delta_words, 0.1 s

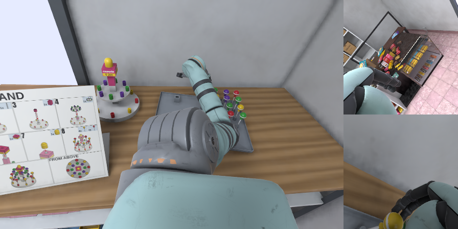R 204 471 685, 26 96 3, 57 -18 81, 22, tips 13 21 104, 20 56 105, 5 56 105. L -405 107 -340, 0 100 0, 100 0 -9, 81, tips 13 10 103, 18 -89 104, 3 -90 105. Base. Head -85 44. Camera 563, 6 69 72, 100 -9 0

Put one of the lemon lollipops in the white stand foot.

R up 8 away 1 close 16t501511497i499496499m500496498 L right 0 B500500500
